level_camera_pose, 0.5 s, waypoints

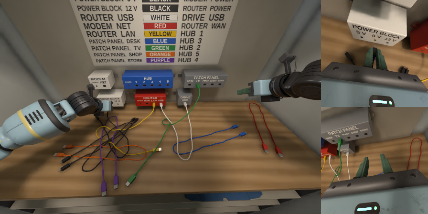R 351 257 401, -8 64 76, 100 1 10, 34. L -283 409 477, 1 70 71, 100 -2 1, 11. Base. Head 0 40. Camera 479, 0 64 76, 100 0 0
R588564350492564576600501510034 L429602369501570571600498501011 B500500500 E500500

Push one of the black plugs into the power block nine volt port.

L428602372502570571600497501000
